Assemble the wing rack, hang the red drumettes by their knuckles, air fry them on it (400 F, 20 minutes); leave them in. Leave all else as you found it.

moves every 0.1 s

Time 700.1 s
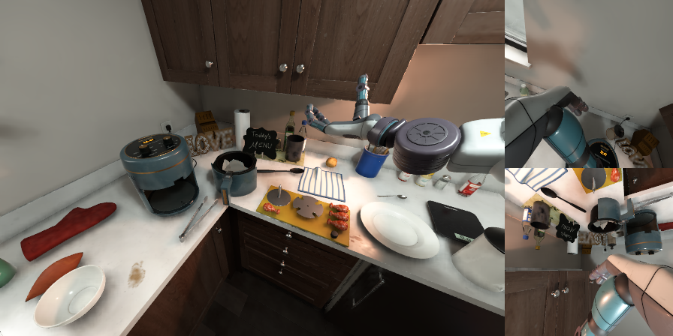C536 R560532376494446584435566537119t521486652i530630654m506630654e660507249 L369494349538558572591461483119t521514652i530370654m506370654e334501209 E500536

hold
hold
Ri499500500m500498500
Ri497500500m500476498
Ri494500500m500447482
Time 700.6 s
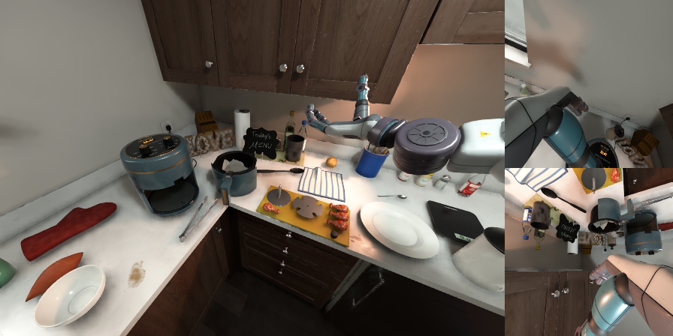C536 R560533376494446584435566537119t521486652i529630654m506623654e660507249 L369494349538558572591462483119t521514652i530370654m506370654e334501209 E500536

Ri493500499m502434454
Rm503452449
Rm502479464
hold
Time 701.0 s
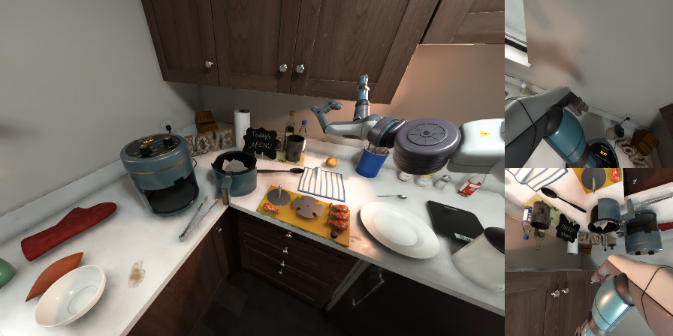C536 R560533376494446584435566537084t521486652i522626654m508556602e660507249 L369494349538558572591462483119t521514652i530370654m506370654e334501209 E500536

Rm500498492
Ri499499500m500500494
R506501500500502500500t500503501i500496501 L496504497499501502500t500497501i500503501m500504500
R516502499499503500500t500507501i500493500 L489509493498501505500t500493501i500507501m500507500
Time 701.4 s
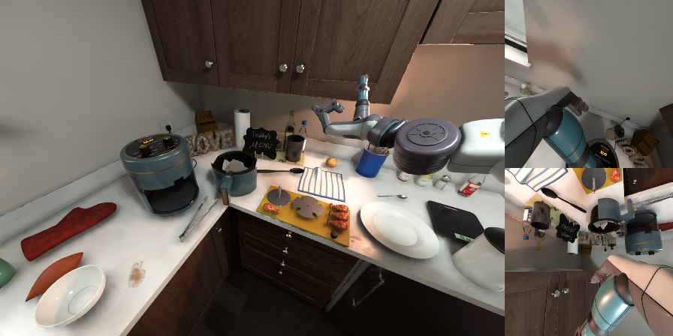C536 R561533376494446584435566538081t522487652i522621655m508555594e660507249 L369495348538559571591462483119t521513652i530371654m506371654e334502209 E500536

R529504497499506500500t500510501i500493499 L480516488497502509500t500490501i500510501m500510500
R540504495499508500500t500511501i500493499 L473521483496503513500t500489500i500510500m500511500e492526488
R545506494499509501500t500510500i500493499 L471525480495505515500t500490500i500510500m500511500e499512475
R546506493499509502500t500510500i500491500e516536468 L472526481494505516500t500490500i500510500m500511500e508493463
